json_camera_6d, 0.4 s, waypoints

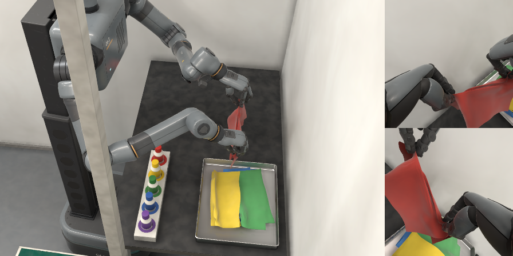R 161 83 1687, 19 65 74, 98 -19 -8, 0, tips 17 33 123, 24 48 124, 6 47 124, -14 43 56. L 178 -92 1732, 21 70 68, -95 -1 31, 0, tips 16 -35 122, 24 -49 124, 6 -51 121, -14 -43 56. Base. Camera 1492, 2 -68 -74
{"right": {"position": [0.161, 0.083, 1.687], "rotation": [-0.087, -0.735, 0.673, 0.978, -0.190, -0.082], "gripper": 0.000, "thumb": [0.017, 0.033, 0.123], "index": [0.024, 0.048, 0.124], "middle": [0.006, 0.047, 0.124], "ring": [-0.014, 0.043, 0.056]}, "left": {"position": [0.178, -0.092, 1.732], "rotation": [-0.219, 0.712, -0.667, -0.952, -0.006, 0.306], "gripper": 0.000, "thumb": [0.016, -0.035, 0.122], "index": [0.024, -0.049, 0.124], "middle": [0.006, -0.051, 0.121], "ring": [-0.014, -0.043, 0.056]}, "base": [0.000, 0.000, 0.000]}

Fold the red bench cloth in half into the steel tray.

{"right": {"position": [0.161, 0.082, 1.688], "rotation": [-0.087, -0.735, 0.673, 0.979, -0.188, -0.078], "gripper": 0.000, "thumb": [0.020, 0.059, 0.113], "index": [0.023, 0.034, 0.118], "middle": [0.006, 0.037, 0.117], "ring": [-0.013, 0.042, 0.057]}, "left": {"position": [0.177, -0.094, 1.733], "rotation": [-0.218, 0.713, -0.667, -0.953, -0.008, 0.303], "gripper": 0.000, "thumb": [0.020, -0.060, 0.112], "index": [0.023, -0.034, 0.118], "middle": [0.006, -0.047, 0.119], "ring": [-0.013, -0.042, 0.056]}, "base": [0.000, 0.000, 0.000]}
